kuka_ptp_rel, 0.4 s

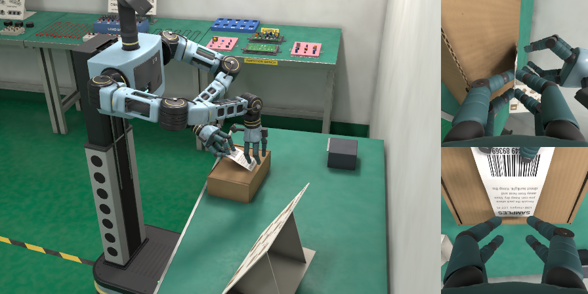R joints 85 8 -97 66 82 -78 -29, 552 -2 127, 12 0 -99, 1 100 0, 39, tips 19 -28 131, 19 27 131, -19 28 131, -19 -27 131. L joints 69 23 -115 121 -12 -88 -67, 444 -6 128, 89 -21 -40, 41 2 91, 0, tips 18 6 129, 19 -4 129, -19 -5 130, -19 5 129. Torso joints 754. Base. Camera 1079 -1560 1193, -34 78 -53, 92 38 -2

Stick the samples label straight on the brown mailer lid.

R: PTP_REL {A1 -2.58, A2 -0.55, A3 -0.72, A4 -1.27, A5 -1.53, A6 1.85, A7 -0.19}
R: GRIP(39.0)
L: PTP_REL {A1 -0.01, A2 0.60, A3 1.45, A4 0.18, A5 3.91, A6 1.80, A7 -0.73}
